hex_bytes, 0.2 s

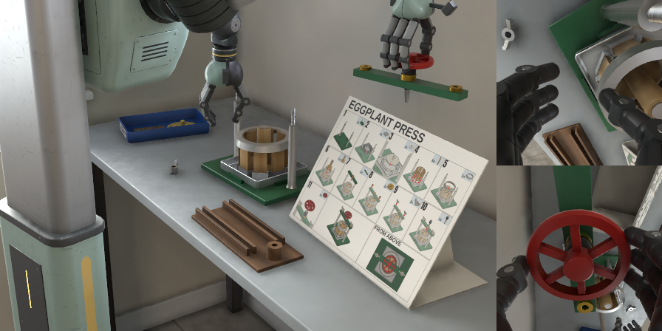R 340 416 1553, -1 100 0, -71 0 -71, 93, tips 0 -57 145, 23 48 146, 0 54 146, -23 50 147. L -61 621 1759, -2 100 1, 100 2 7, 39, tips 0 28 145, 23 -27 146, 0 -28 146, -23 -28 147. Base. Camera 780, 0 39 92, 100 0 0

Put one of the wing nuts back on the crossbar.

80080080080080080060C8008008008008008008008008008008008008576119127E080B910AF3800800800800800800800800800800800800800800800
